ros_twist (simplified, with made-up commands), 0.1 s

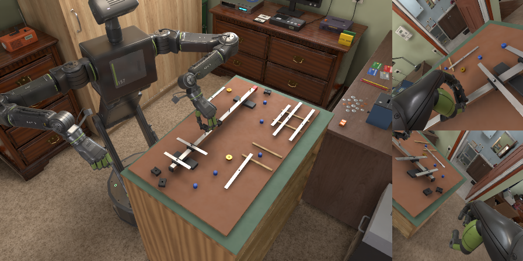R 403 -311 1012, 0 0 -100, 90 43 0, 15, tips 18 26 107, 17 68 107, 6 43 74, -10 40 66, -21 39 60. L 448 157 969, 1 0 -100, -97 -25 -1, 31, tips 15 -23 124, 24 -68 125, 6 -68 126, -10 -43 56, -22 -42 51. Base. Camera 1237 -466 1926, -58 42 -70, 61 79 -3

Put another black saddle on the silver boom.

right_twist: {linear: {x: 0.000, y: 0.000, z: 0.000}, angular: {x: 0.00, y: 0.00, z: 0.00}}
right_gripper: {position: 0.015}
right_thumb: {thumb_x: 0.000, thumb_y: 0.000, thumb_z: 0.000}
right_index: {index_x: 0.000, index_y: 0.000, index_z: 0.000}
right_middle: {middle_x: 0.000, middle_y: 0.000, middle_z: 0.000}
right_ring: {ring_x: 0.000, ring_y: 0.000, ring_z: 0.000}
right_little: {little_x: 0.000, little_y: 0.000, little_z: 0.000}
left_twist: {linear: {x: 0.002, y: -0.002, z: -0.075}, angular: {x: 0.00, y: 0.00, z: 0.00}}
left_gripper: {position: 0.016}
left_thumb: {thumb_x: 0.000, thumb_y: 0.000, thumb_z: 0.000}
left_index: {index_x: 0.000, index_y: 0.000, index_z: 0.000}
left_middle: {middle_x: 0.000, middle_y: 0.000, middle_z: 0.000}
left_ring: {ring_x: 0.000, ring_y: 0.000, ring_z: 0.000}
left_little: {little_x: 0.000, little_y: 0.000, little_z: 0.000}
cmd_vel: {linear: {x: 0.000, y: 0.000}, angular: {z: 0.00}}
